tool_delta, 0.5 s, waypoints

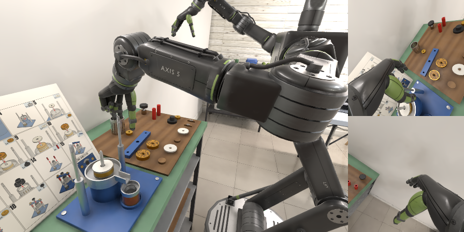R 50 1 1094, 0 100 0, -93 0 37, 96, tips 15 -12 123, 21 106 124, 4 106 125, -13 107 122, -28 104 102. L -134 231 476, 1 100 -1, 66 -1 -75, 73, tips 15 -3 124, 24 -91 125, 7 -91 125, -10 -40 66, -22 -40 59. Base. Camera 416, 2 41 91, 100 -4 0

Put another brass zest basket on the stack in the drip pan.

R500500500 L606451539500500550499t500499500i500499500m500500500r500500500l500500499 B500500500
